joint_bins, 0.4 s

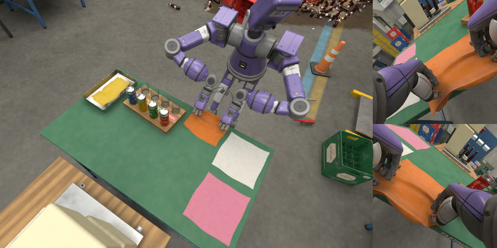R joints 101 39 -108 129 -152 82 -78, 422 -77 15, -1 0 -100, 100 -1 -1, 12, tips 15 34 124, 21 61 125, 4 61 125, -12 61 122. L joints 96 42 -102 129 26 -82 96, 425 82 16, 0 0 -100, -100 1 0, 14, tips 15 -33 125, 21 -62 126, 4 -63 126, -13 -62 122. Torso joints 443. Base. Camera 1117 171 1035, -48 -23 -85, -53 85 6

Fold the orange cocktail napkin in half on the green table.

128 128 128 132 131 131 129 51 128 128 128 128 128 128 128 128 128 128 128 128 127 128 128 132 131 124 128 34 128 128 128 128 128 128 128 129 128 128 128 128 128 128 128 128
